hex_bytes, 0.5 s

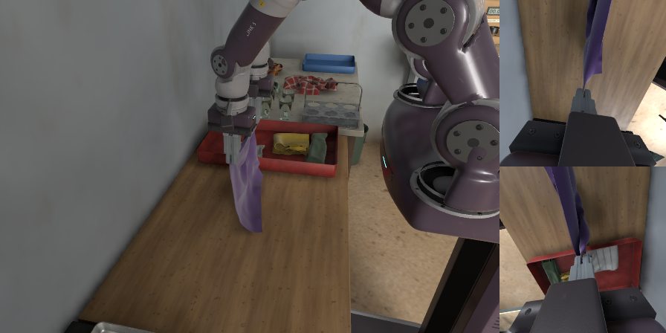R 8 425 903, -1 100 0, -97 -1 25, 3. L -46 422 689, -3 100 2, 97 4 -25, 3. Base. Camera 1419, -1 55 84, 100 2 0

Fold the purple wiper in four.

7FAA20A1679B805806FF47F15E4A2284F811807FFF800800800
